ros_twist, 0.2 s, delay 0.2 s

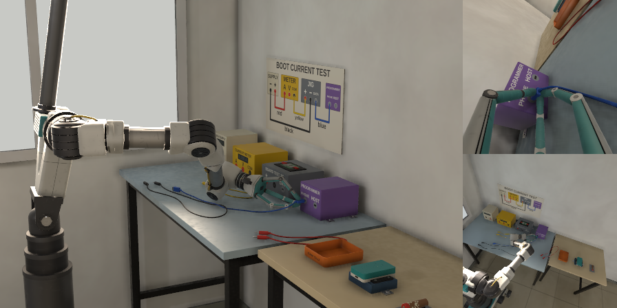R 799 -282 39, 55 -81 -20, -8 19 -98, 1, tips 0 -14 196, 4 2 199, -3 2 199. Base. Camera -211 -2165 695, 37 90 -22, 93 -38 0

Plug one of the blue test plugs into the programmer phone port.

twist: {linear: {x: 0.016, y: -0.001, z: 0.002}, angular: {x: -0.08, y: -0.01, z: 0.00}}
gripper: {position: 0.069}
thumb: {thumb_x: 0.000, thumb_y: 0.000, thumb_z: 0.000}
index: {index_x: 0.000, index_y: 0.000, index_z: 0.000}
middle: {middle_x: 0.000, middle_y: 0.000, middle_z: 0.000}
cmd_vel: {linear: {x: 0.000, y: 0.000}, angular: {z: 0.00}}
